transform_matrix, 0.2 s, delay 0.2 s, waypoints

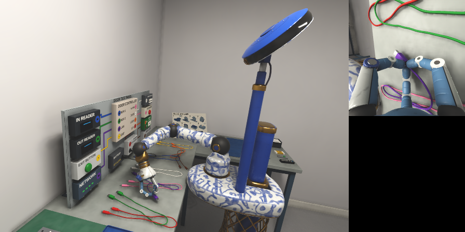R 376 258 25, -46 28 -84, 71 -46 -54, 5, tips 0 -13 131, 9 3 133, -9 4 133. Base. Camera 137 1055 663, 19 -95 -24, -97 -22 8
matrix: 0.536 0.709 -0.458 0.376 0.844 -0.456 0.282 0.258 -0.009 -0.538 -0.843 0.025; gripper: 0.005; thumb: 0.000 -0.013 0.131; index: 0.009 0.003 0.133; middle: -0.009 0.004 0.133
base: 0.000 0.000 0.000

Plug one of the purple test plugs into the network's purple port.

matrix: 0.547 0.704 -0.454 0.376 0.837 -0.467 0.285 0.258 -0.011 -0.536 -0.844 0.038; gripper: 0.000; thumb: 0.000 -0.009 0.129; index: -0.001 0.000 0.126; middle: 0.001 -0.001 0.126
